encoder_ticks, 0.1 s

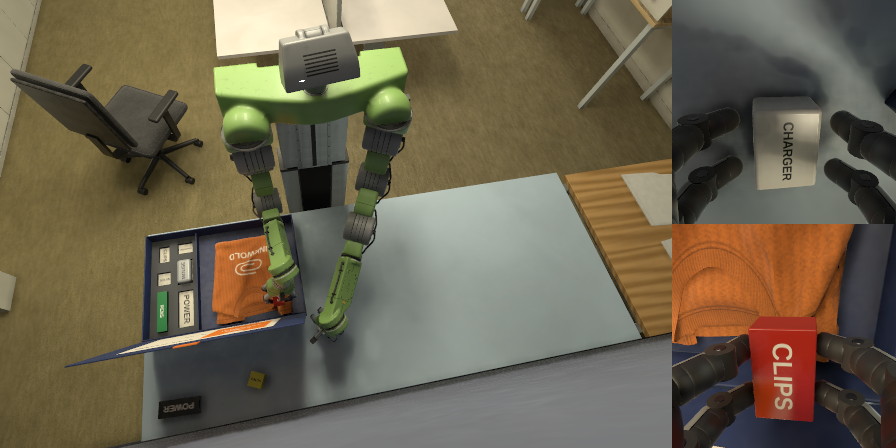R joints -6 -29 51 92 110 146 33, 400 -214 128, 5 -19 -98, 0 98 -19, 35, tips 18 -25 146, 18 26 146, -18 26 146, -18 -25 146. L joints -27 23 35 23 39 -102 93, 519 -57 25, -12 -8 -99, -81 -57 14, 58, tips 18 37 146, 18 -37 147, -18 -37 147, -18 37 146. Torso joints 748. Base. Camera 755 -95 1459, -41 10 -91, 18 98 2
1979,1713,2634,3092,3294,3706,2424,35,18,-25,146,18,26,146,-18,26,146,-18,-25,146,1745,2306,2447,2311,2489,886,3103,58,18,37,146,18,-37,147,-18,-37,147,-18,37,146,748,0,0,2048

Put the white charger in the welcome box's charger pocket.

1979,1713,2634,3092,3294,3706,2423,20,18,-14,143,18,9,141,-18,9,141,-18,-8,141,1745,2304,2448,2312,2489,887,3103,56,18,35,146,18,-35,147,-18,-34,147,-18,35,146,748,0,0,2048
